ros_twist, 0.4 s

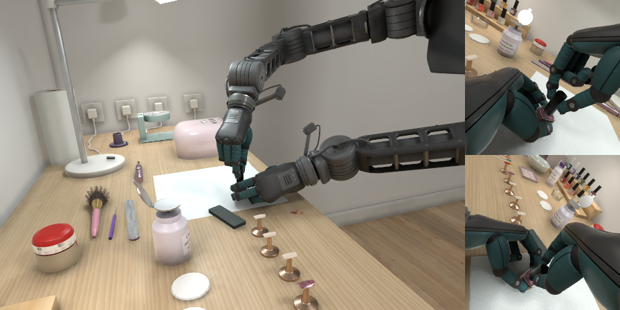R 620 -288 804, 0 -1 -100, 88 48 0, 2, tips 14 34 124, 16 59 125, 7 44 66, -10 41 57. L 618 -284 764, 18 -87 -45, -98 -20 0, 21, tips 14 -30 124, 23 -66 125, 6 -66 125, -10 -43 55. Base. Camera 1034 249 1067, -56 -76 -31, -79 61 -5

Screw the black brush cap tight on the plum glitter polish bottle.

right_twist: {linear: {x: 0.000, y: -0.001, z: 0.000}, angular: {x: -0.01, y: 0.00, z: -1.49}}
right_gripper: {position: 0.000}
right_thumb: {thumb_x: 0.001, thumb_y: -0.009, thumb_z: 0.005}
right_index: {index_x: -0.001, index_y: 0.006, index_z: 0.005}
right_middle: {middle_x: 0.000, middle_y: 0.003, middle_z: -0.005}
right_ring: {ring_x: 0.000, ring_y: 0.002, ring_z: -0.002}
left_twist: {linear: {x: 0.000, y: 0.000, z: 0.000}, angular: {x: 0.00, y: 0.00, z: 0.00}}
left_gripper: {position: 0.007}
left_thumb: {thumb_x: 0.000, thumb_y: 0.000, thumb_z: 0.000}
left_index: {index_x: 0.000, index_y: 0.000, index_z: 0.000}
left_middle: {middle_x: 0.000, middle_y: 0.000, middle_z: 0.000}
left_ring: {ring_x: 0.000, ring_y: 0.000, ring_z: 0.000}
cmd_vel: {linear: {x: 0.000, y: 0.000}, angular: {z: 0.000}}
